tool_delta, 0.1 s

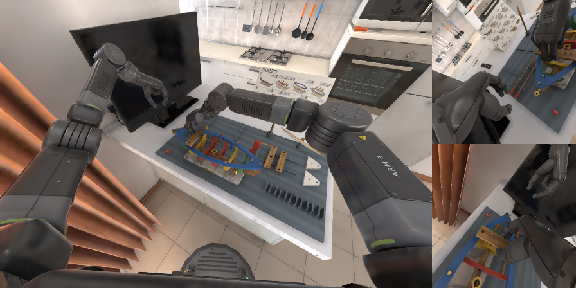R -81 427 456, -1 100 -1, -86 0 50, 24, tips 15 27 125, 24 66 126, 6 67 126, -10 41 59, -21 40 54. L -255 353 577, 0 100 0, -84 0 -55, 25, tips 15 -27 124, 24 -66 125, 6 -67 125, -10 -41 66, -21 -39 60. Base. Head 3 47. Camera 1486, 0 73 68, 100 0 0

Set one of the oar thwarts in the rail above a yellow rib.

R500500505499502501485t500508499i499495499m500498499r500500500l500500500 L500500500500500500499t500500500i500500500m500500500r500500500l500500500 B500500500 E500500
